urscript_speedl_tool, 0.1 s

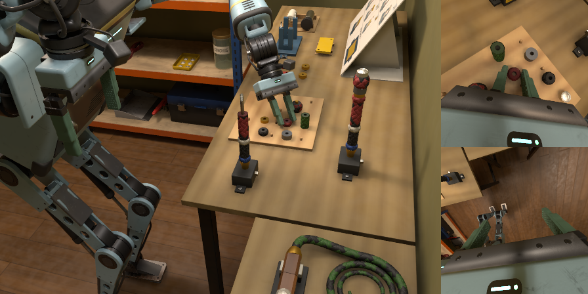R -217 373 545, 0 100 0, -29 0 -96, 110. L 135 713 1011, 27 76 -59, -91 1 -41, 28. Base. Camera 741, -4 62 78, 100 7 0

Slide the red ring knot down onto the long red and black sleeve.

speedl(in_tool([0.000, 0.000, 0.000, 0.00, 0.00, 0.00]), a=5) # right
rq_move(0) # right
speedl(in_tool([0.049, 0.001, -0.057, 0.00, 0.00, 0.00]), a=5) # left
rq_move(255) # left
set_base([0.000, 0.000, 0.00])
